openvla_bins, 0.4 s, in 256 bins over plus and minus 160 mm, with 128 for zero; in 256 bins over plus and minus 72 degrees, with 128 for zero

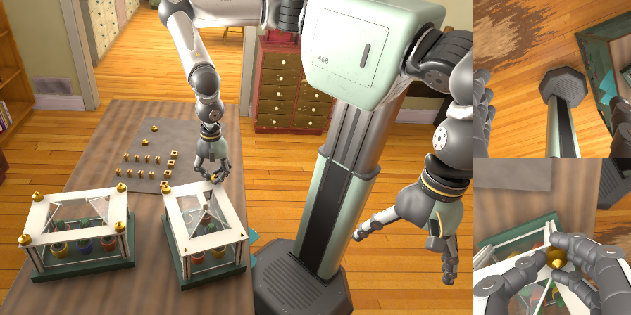R -71 56 1028, 0 79 62, 100 -5 6, 20, tips 0 -15 144, 23 6 143, 0 23 148, -23 5 143. L 290 161 588, -6 79 62, -91 -30 29, 126, tips 0 76 145, 23 -74 147, 0 -74 147, -23 -74 147. Base. Camera 847, 6 -79 -61

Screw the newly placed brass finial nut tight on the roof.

129 127 127 128 126 130 47 128 121 130 128 129 128 128 139 131 128 130 128 128 128 128 128 128 128 255 128 128 128 128 128 128 128 128 128 128 128 128 128 128 128
